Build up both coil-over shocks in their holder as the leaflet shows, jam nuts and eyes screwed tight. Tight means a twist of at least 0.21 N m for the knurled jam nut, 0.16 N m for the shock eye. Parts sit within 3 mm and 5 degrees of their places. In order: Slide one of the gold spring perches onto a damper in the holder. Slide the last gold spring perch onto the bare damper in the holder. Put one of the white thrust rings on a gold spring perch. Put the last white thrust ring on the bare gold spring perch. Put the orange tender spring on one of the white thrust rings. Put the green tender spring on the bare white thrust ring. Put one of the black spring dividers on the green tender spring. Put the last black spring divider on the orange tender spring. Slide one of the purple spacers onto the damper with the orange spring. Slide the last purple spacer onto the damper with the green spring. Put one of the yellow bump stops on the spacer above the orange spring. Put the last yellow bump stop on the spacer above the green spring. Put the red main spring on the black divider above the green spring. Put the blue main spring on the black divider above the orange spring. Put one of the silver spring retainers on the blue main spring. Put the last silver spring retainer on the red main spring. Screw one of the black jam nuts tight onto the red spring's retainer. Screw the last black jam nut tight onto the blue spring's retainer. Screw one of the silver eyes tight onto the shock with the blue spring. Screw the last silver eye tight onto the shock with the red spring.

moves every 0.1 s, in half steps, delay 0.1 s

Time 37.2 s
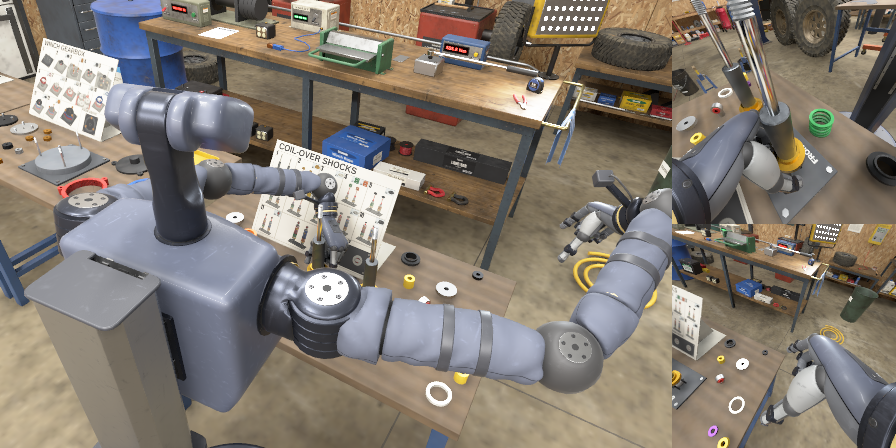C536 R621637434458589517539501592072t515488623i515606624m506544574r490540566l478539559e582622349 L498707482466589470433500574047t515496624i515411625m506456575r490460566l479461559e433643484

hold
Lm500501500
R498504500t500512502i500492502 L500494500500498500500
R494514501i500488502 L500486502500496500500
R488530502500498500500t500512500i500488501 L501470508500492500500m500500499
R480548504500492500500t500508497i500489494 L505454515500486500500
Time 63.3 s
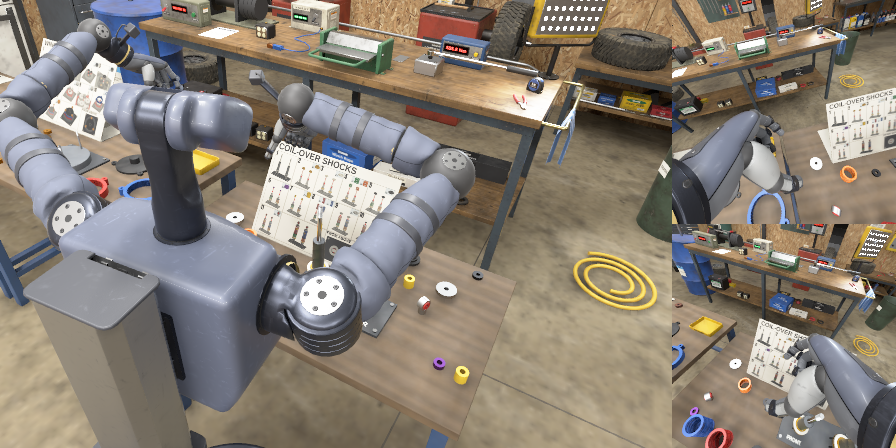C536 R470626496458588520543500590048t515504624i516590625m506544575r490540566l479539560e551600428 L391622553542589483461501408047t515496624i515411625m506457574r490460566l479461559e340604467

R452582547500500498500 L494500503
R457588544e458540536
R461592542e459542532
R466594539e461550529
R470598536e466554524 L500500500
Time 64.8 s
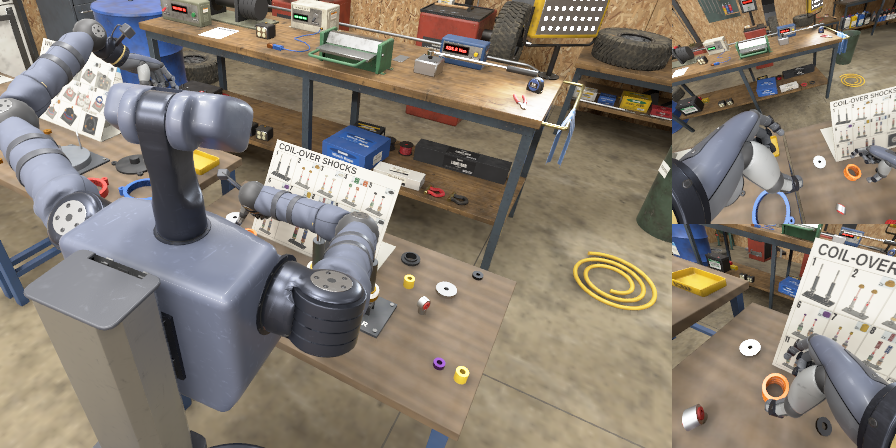C536 R443702526459589519543500590048t515504624i516590625m506544575r490540566l479539560e517650445 L389622554541589483460500408047t515496624i515411625m506457574r490460566l479461559e340604467

R502526500e493524493
R502510498
hold
hold
hold
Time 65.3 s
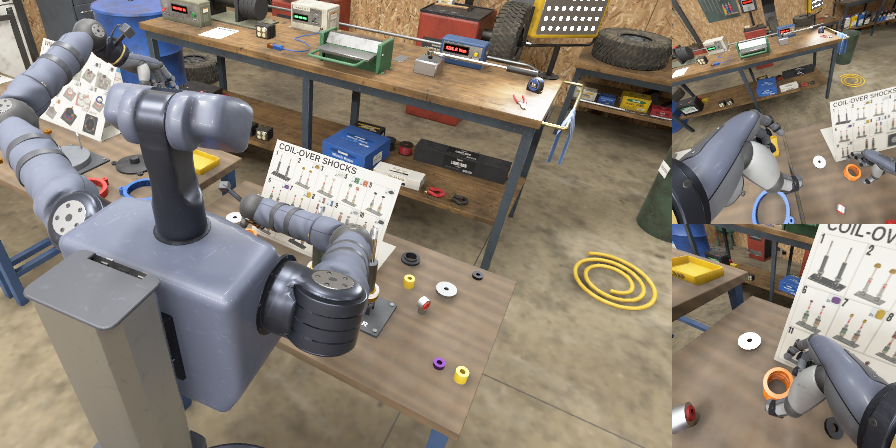C536 R443709526459589519543500590048t515504624i516590625m506544575r490540566l479539560e514655443 L389622554541589483460500408047t515496624i515411625m506457574r490460566l479461559e340604467

hold
R500510500
R500520500
R500528500
R500530500t500505500i500494500
R500528500i500495500m500500499
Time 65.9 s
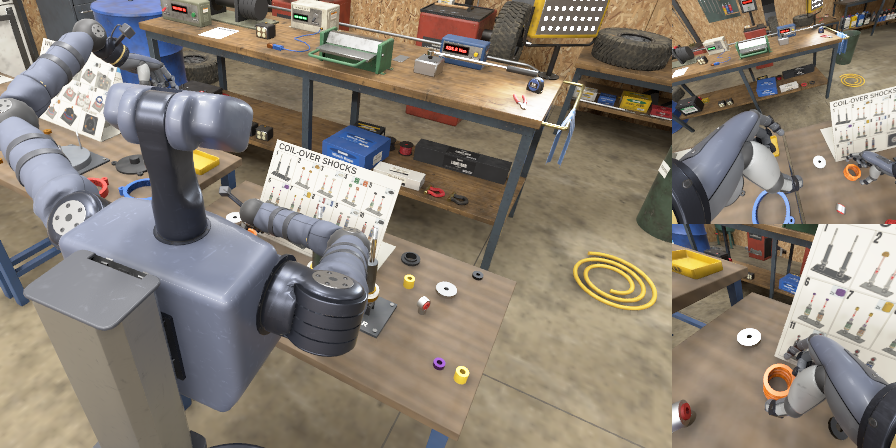C536 R443714526459589519543500590048t515504624i516589625m506544575r490540566l479539560e513657443 L389622554541589483460500408047t515496624i515411625m506457574r490460566l479461559e340604467

R500524500t500510500i500491500m500500497r500500498l500500498
Rt500502500i500497500m500499500r501500500l501500500
R502504500i499500500l500500501
Rr500500501l500500501
Rt500504500i500495500
Rm500501500
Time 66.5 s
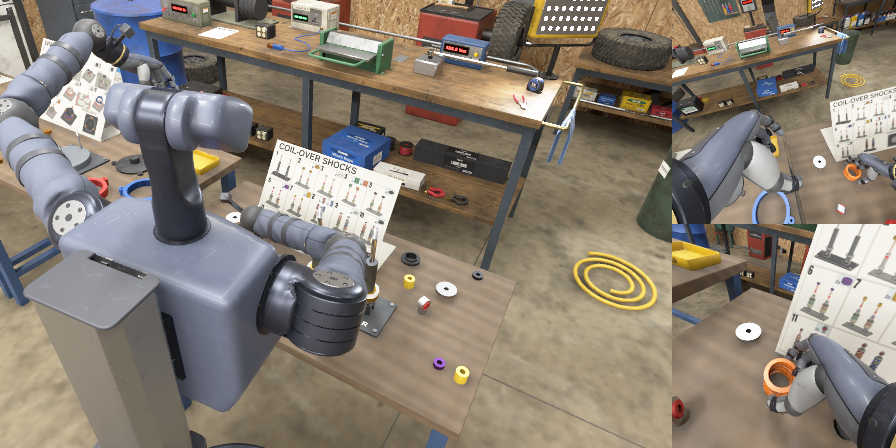C536 R443718526459589519543500590039t515510624i515583625m506543574r490540566l479539560e512659442 L389622554541589483460500408047t515496624i515411625m506457574r490460566l479461559e340604467

Rt500505500i500495500
Rt500501500i500499500
Rt500506500i501494500m500500499r500500499l500500499
Rt500512499i501488499m500500497r500500497l501500497
Rt500515498i501485498
Rt501514498m500500497r500500497l501501497
Rt501515498i501485498m500500497r500500497
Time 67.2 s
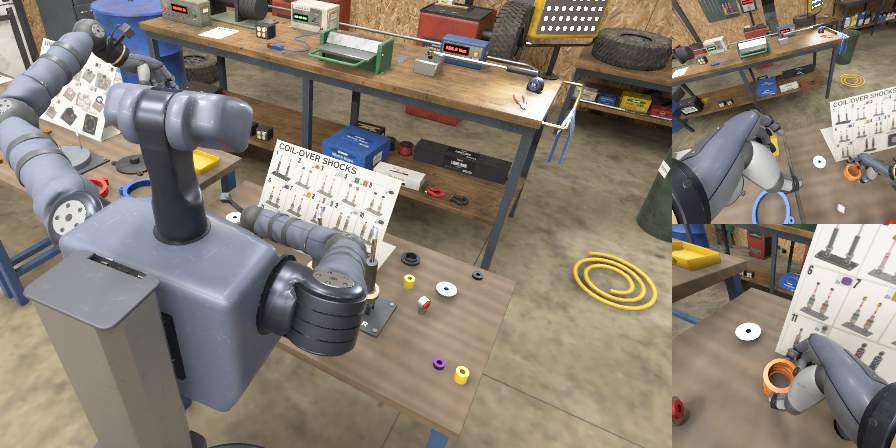C536 R443718526459589519543500590032t515514624i515578625m506544572r490540564l479539557e512659442 L389622554541589483460500408047t515496624i515411625m506457574r490460566l479461559e340604467

Rm500500497r500500497l500500498
Rm500500497r500500497l500500498
hold
Rm500500497r500501497l500501498
R500492500
R500480500m500500497l500501498
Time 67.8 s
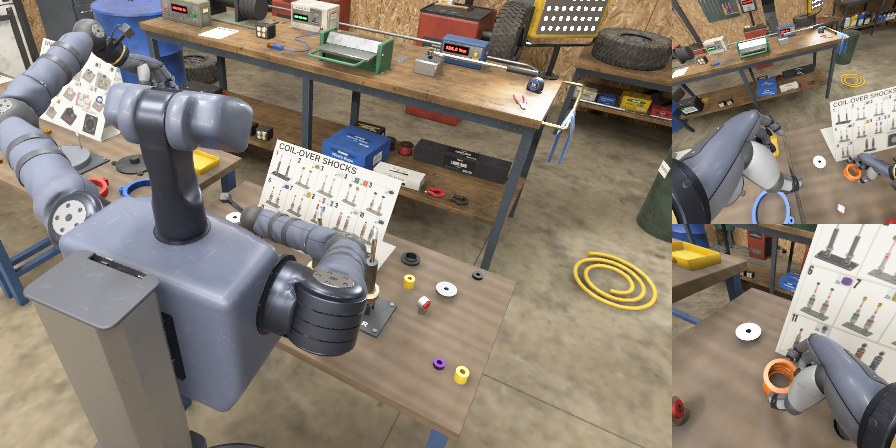C536 R443718526459589519543500590032t515514624i515578625m506544566r490540558l478540553e512659442 L389622554541589483460500408047t515496624i515411625m506457574r490460566l479461559e340604467

R500458500
R502432498m500501498r500501499l500501499
R501408496
R503396493
R508392488r499501499e528450511
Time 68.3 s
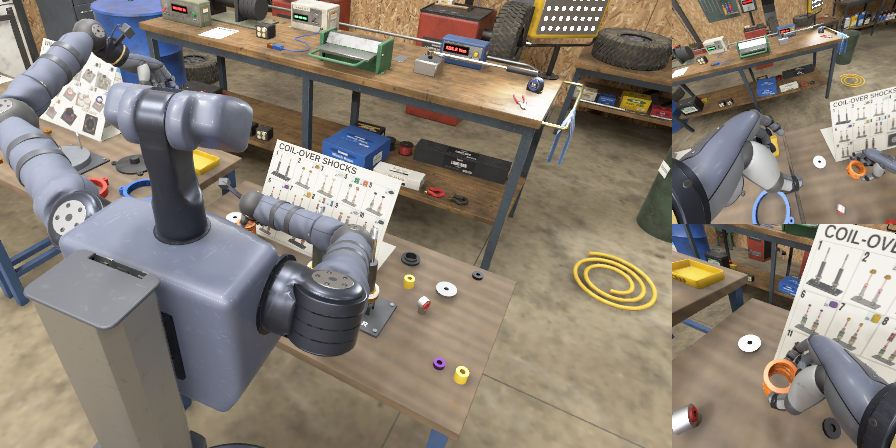C536 R443704526459589520543500590033t515514624i514578625m506545563r490541557l478542551e516654443 L389622554541589483460500408047t515496624i515411625m506457574r490460566l479461559e340604467

R511390484e532440510
R517392479500498500500e538422509
R525396471500496500500e547424502
R532400464500496500500e552438493
R539406456498494500500e554452486
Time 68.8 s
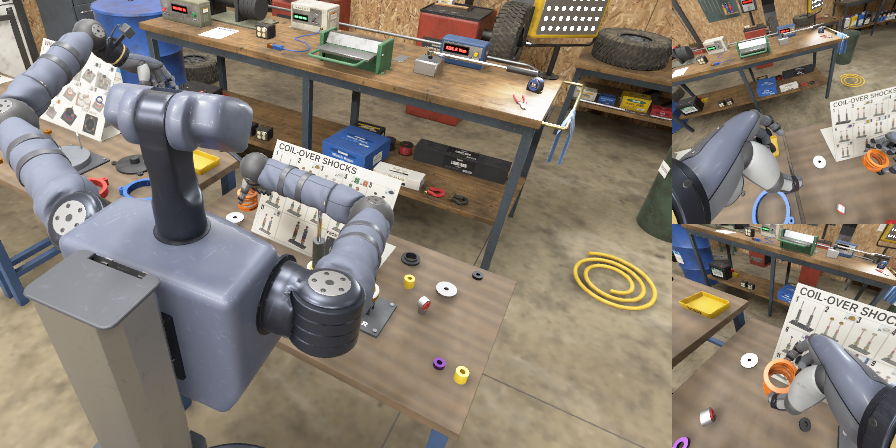C536 R447674521459589520542499591033t515514624i514578625m506545563r490542556l478542551e526637445 L389622554541589483460500408047t515496624i515411625m506457574r490460566l479461559e340605467

R548412451498494500500e561456479
R556420447500494500500e566460472
R563430444500494500500e571472465
R571440441498494500500e572488459
R577448440498492500500
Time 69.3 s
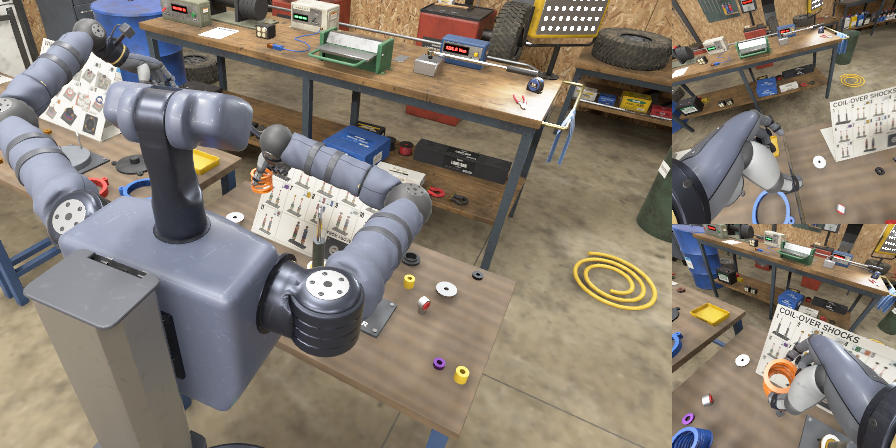C536 R461651507458589518537499593033t515514624i514578625m506545563r490542556l478542551e543625439 L389622554541589483460500408047t515496624i515411625m506457574r490460566l479461559e340604467

R582456439500492500500
R587466440500494500500
R589474441498494500500
R593482441498492500500
R595488442498492500500e571504406
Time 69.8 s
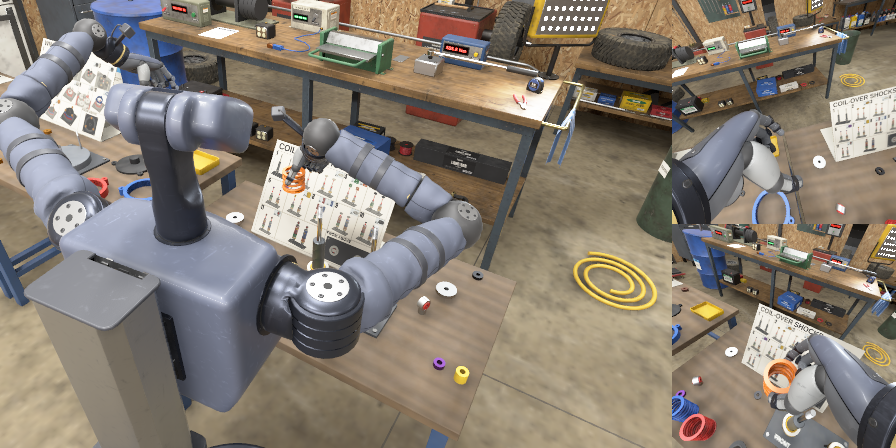C536 R483640490457589515532499595033t515514624i514578625m506545563r490542556l478542551e563625422 L389622554541589483460500408047t515496624i515411625m506457574r490460566l479461559e341605467

R596496446498494500500e563504399
R598500448500494500500
R598506448
R596510448498496500500
R591512451498496500500
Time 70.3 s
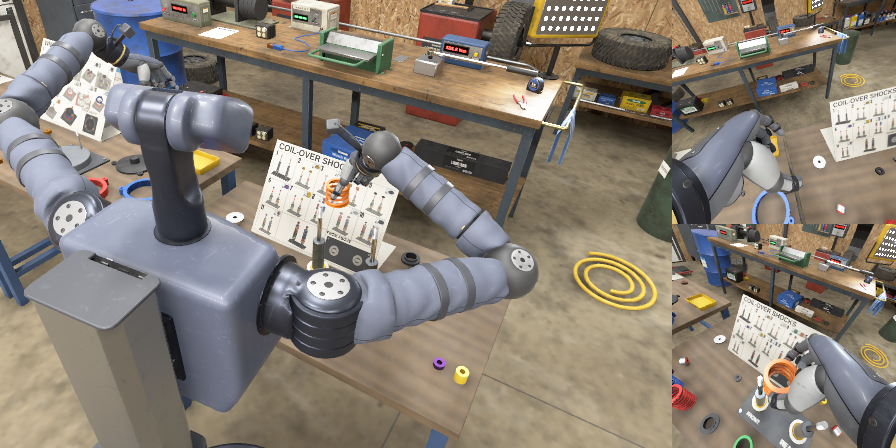C536 R510639475456589513526499596033t515514624i514578625m506545563r490542556l478542551e580628394 L389622554541589483460500408047t515496624i515411625m506457574r490460566l479461559e341605467

R581514455500496500500
R564512462
R542508474
R520504486
R508500497
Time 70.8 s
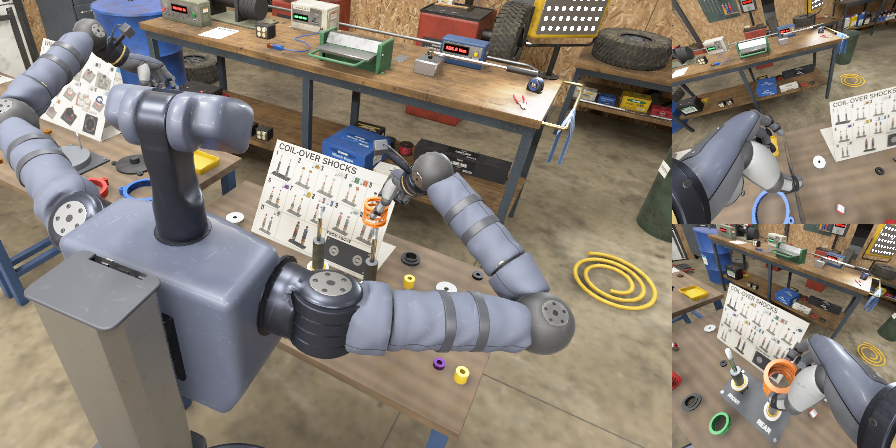C536 R530643464456589511524499597033t515514624i514578625m506545563r490542556l478542551e584629369 L389622554541589483460500408047t515496624i515411625m506457574r490460566l479461559e341605467

hold
R500500500
hold
hold
hold
R500510500
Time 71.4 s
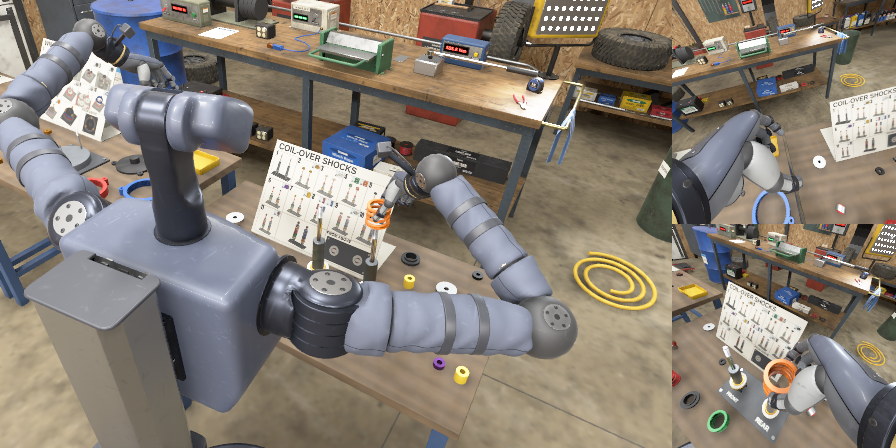C536 R530643463456589511524500597033t515514624i514578625m506545563r490542556l478542551e584629368 L389622554541589483460500408047t515496624i515411625m506457574r490460566l479461559e340605467

R498524498
R498546498
R500564498e500508478
R500578498
R500580498
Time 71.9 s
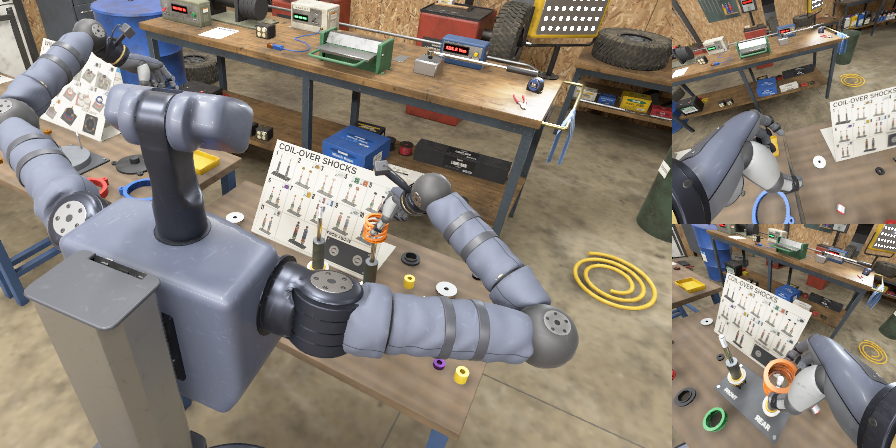C536 R530655463456589511524500597033t515514624i514578625m506545563r490542556l478542551e584631365 L389622554541589483460500408047t515496624i515411625m506457574r490460566l479461559e340605467

R500572498
R500560500
R500542500
R500528500
R502522500500500498500
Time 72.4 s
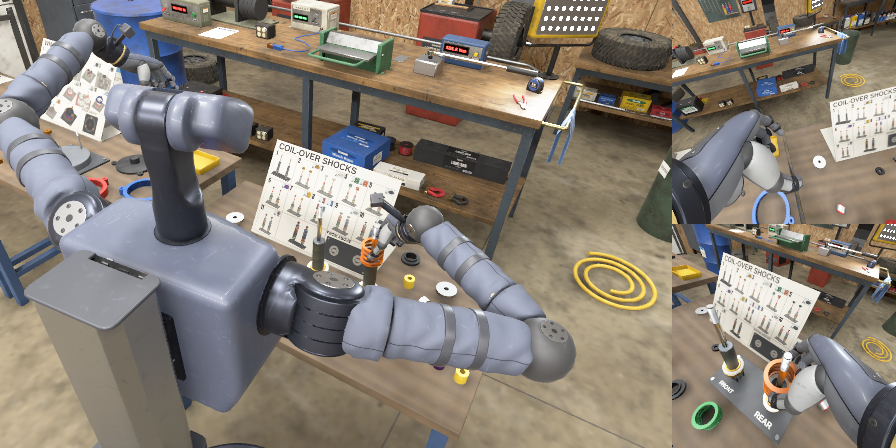C536 R530672463456589511524500597033t515514624i514578625m506545563r490542556l478542551e583635362 L389622554541589483460500408047t515496624i515411625m506457574r490460566l479461559e340605467

R500526498
R500542500
R500562500
R500570500t500515498r500501500
R500566498
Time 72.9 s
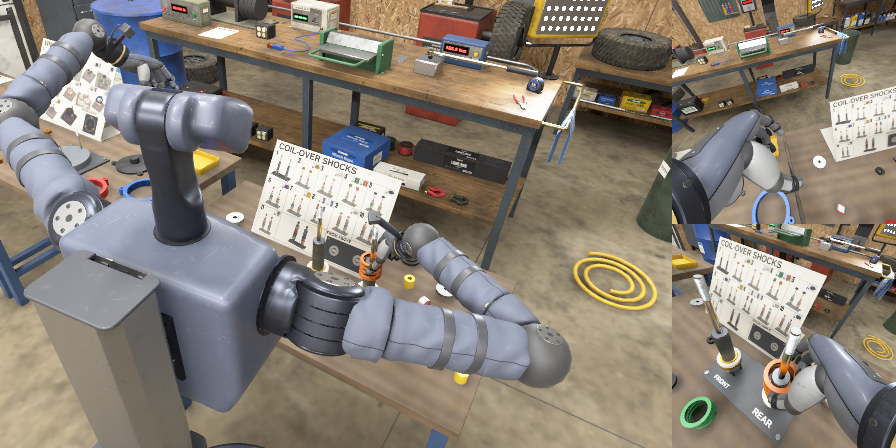C536 R530684463456589511524500597033t515514624i514578625m506545563r490542556l478542551e583639362 L389622554541589483460500408047t515496624i515411625m506457574r490460566l479461559e340605467

R500550498
R500532498
R500520500
R502514500
R502506500
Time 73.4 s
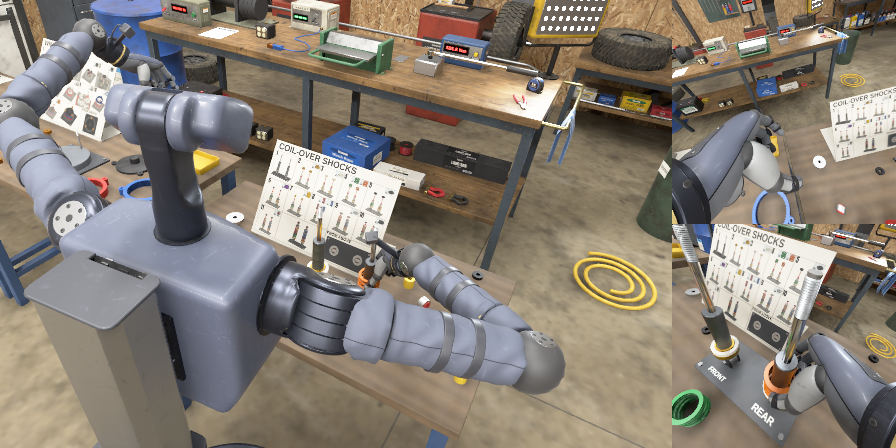C536 R530695463456589511524500597033t514514624i514578625m506545563r490543556l478542551e582643362 L389622554541589483460500408047t515496624i515411625m506457574r490460566l479461559e340605467

hold
R500500500
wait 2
R500502500t501511499i502488499
Rt500504500i500496500
Rt500499500i500501500
Rt500498500i500502500
Rt500497500i500503500
Rt500496500i500504500
